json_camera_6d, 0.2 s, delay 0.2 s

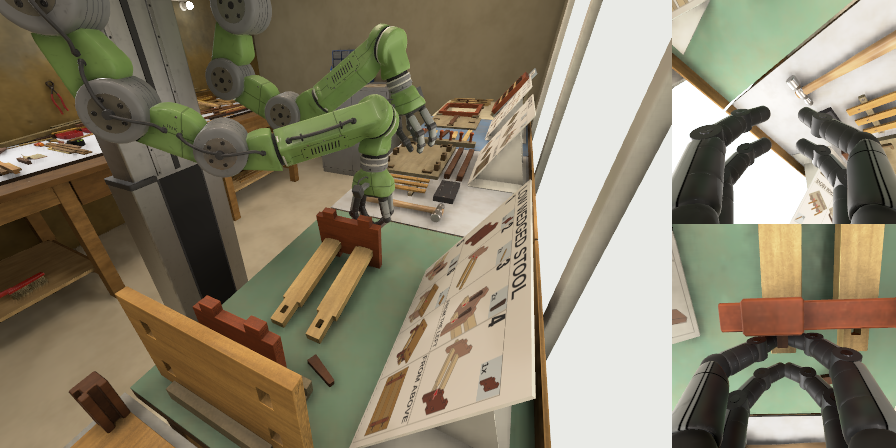R 87 7 732, 2 87 48, -88 -21 43, 3, tips 18 -10 145, 18 9 146, -18 5 145, -18 -4 145. L 224 -213 803, 42 82 40, -32 -28 91, 26, tips 18 21 146, 18 -21 147, -18 -21 147, -18 21 146. Base. Camera 485, -4 -85 -52
{"right": {"position": [0.087, 0.007, 0.732], "rotation": [-0.477, 0.435, -0.763, -0.879, -0.214, 0.427], "gripper": 0.003, "thumb": [0.018, -0.010, 0.145], "index": [0.018, 0.009, 0.146], "middle": [-0.018, 0.005, 0.145], "ring": [-0.018, -0.004, 0.145]}, "left": {"position": [0.224, -0.213, 0.803], "rotation": [-0.849, 0.508, -0.144, -0.319, -0.276, 0.907], "gripper": 0.026, "thumb": [0.018, 0.021, 0.146], "index": [0.018, -0.021, 0.147], "middle": [-0.018, -0.021, 0.147], "ring": [-0.018, 0.021, 0.146]}, "base": [0.000, 0.000, 0.000]}

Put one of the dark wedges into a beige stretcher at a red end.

{"right": {"position": [0.089, 0.022, 0.743], "rotation": [-0.477, 0.435, -0.763, -0.878, -0.212, 0.428], "gripper": 0.000, "thumb": [0.018, 0.020, 0.126], "index": [0.018, -0.034, 0.113], "middle": [-0.018, -0.034, 0.114], "ring": [-0.018, 0.035, 0.113]}, "left": {"position": [0.225, -0.213, 0.803], "rotation": [-0.849, 0.508, -0.144, -0.319, -0.276, 0.907], "gripper": 0.026, "thumb": [0.018, 0.020, 0.146], "index": [0.018, -0.021, 0.147], "middle": [-0.018, -0.021, 0.147], "ring": [-0.018, 0.020, 0.147]}, "base": [0.000, 0.000, 0.000]}
